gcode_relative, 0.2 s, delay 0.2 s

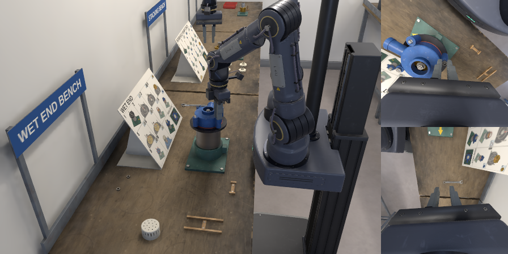R 402 -307 401, 0 0 -100, 99 15 0, 25. L 317 46 222, 0 0 -100, -50 87 0, 12. Base. Camera 181 1218 888, 18 -84 -52, -98 -19 -3

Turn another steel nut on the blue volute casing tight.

T1 G91 G1 X-0.1 Y-0.3 Z0.0
T2 G91 G1 X-0.5 Y0.2 Z-0.1 A0.1 B0.4 C-24.8 S9.3
